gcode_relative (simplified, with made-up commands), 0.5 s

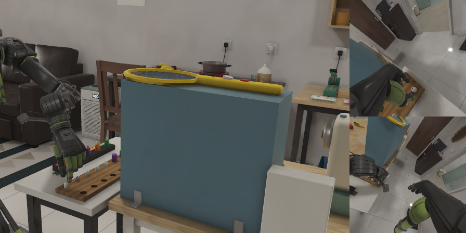R 482 -125 287, 0 0 -100, 100 0 0, 96, tips 15 -12 123, 21 106 124, 4 106 125, -13 107 122, -28 104 102. L 625 10 53, 1 -1 -100, -97 24 -1, 15, tips 15 -26 125, 15 -69 125, 7 -43 74, -10 -40 66, -22 -39 59. Base. Camera 1472 -646 538, -55 79 -27, 81 58 4

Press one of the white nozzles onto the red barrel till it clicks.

T2 G91 G1 X-0.1 Y1.7 Z-0.4 A0.0 B0.0 C0.0 S15.0
